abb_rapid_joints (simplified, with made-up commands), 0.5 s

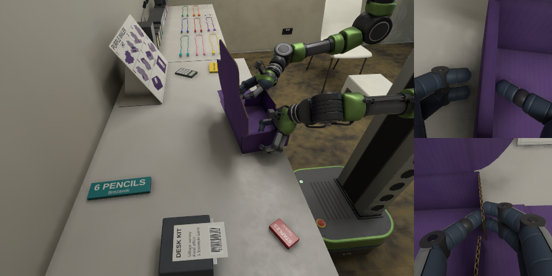R joints -1 -9 91 68 -52 28, 574 -117 67, 86 13 -50, 15 -99 0, 0, tips 0 -7 145, 12 7 146, -12 7 146. L joints -6 -7 94 44 -50 72, 553 128 29, 61 6 -79, 12 -99 2, 27, tips 0 23 129, 12 -22 131, -12 -22 130. Torso joints 748. Base. Camera 754 655 571, -4 -73 -68, -100 8 -3
T_ROB_R: MoveAbsJ [-0.9,-9.1,91.0,67.9,-51.8,27.6], v10, fine, tool0;
T_ROB_R: g_MoveTo 0.0;
T_ROB_R: Set_thumb [0.0,-7.2,144.6];
T_ROB_R: Set_index [11.5,7.1,145.6];
T_ROB_R: Set_middle [-11.5,7.5,146.1];
T_ROB_L: MoveAbsJ [-6.4,-7.4,93.8,43.5,-49.7,71.8], v10, fine, tool0;
T_ROB_L: g_MoveTo 27.4;
T_ROB_L: Set_thumb [0.0,22.9,129.3];
T_ROB_L: Set_index [11.5,-21.6,130.6];
T_ROB_L: Set_middle [-11.5,-21.6,130.3];
Set_torso [747.9];
Set_base [0.0,0.0,0.0];

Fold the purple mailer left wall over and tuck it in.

T_ROB_R: MoveAbsJ [-0.9,-9.0,91.0,67.7,-51.9,27.9], v10, fine, tool0;
T_ROB_R: g_MoveTo 126.1;
T_ROB_R: Set_thumb [0.0,-73.0,146.0];
T_ROB_R: Set_index [11.5,72.3,146.7];
T_ROB_R: Set_middle [-11.5,71.9,147.6];
T_ROB_L: MoveAbsJ [-6.5,-7.4,93.8,43.5,-49.6,71.8], v10, fine, tool0;
T_ROB_L: g_MoveTo 27.6;
T_ROB_L: Set_index [11.5,-21.7,130.5];
T_ROB_L: Set_middle [-11.5,-21.3,130.3];
Set_base [-0.1,0.0,0.0];
